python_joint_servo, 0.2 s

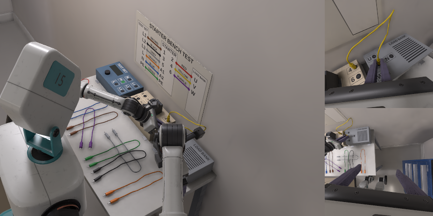R joints 134 54 -87 106 -58 103 -112, 385 -216 405, 22 17 -96, -13 -97 -20, 128. L joints 72 45 -83 95 47 -44 41, 660 163 96, 70 -28 -66, -37 -93 0, 11. Torso joints 392. Base. Camera -58 -731 1309, 43 59 -68, 85 -51 10
right.servo_j([2.338, 0.950, -1.527, 1.850, -1.020, 1.794, -1.952])
right.gripper.move(0.128)
left.servo_j([1.251, 0.794, -1.443, 1.660, 0.822, -0.772, 0.719])
left.gripper.move(0.011)
torso.move(0.392)
base.move(0.000, 0.000, 0.000)

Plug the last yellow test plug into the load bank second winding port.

right.servo_j([2.337, 0.951, -1.527, 1.852, -1.020, 1.793, -1.952])
left.servo_j([1.250, 0.797, -1.440, 1.665, 0.813, -0.771, 0.725])
left.gripper.move(0.026)
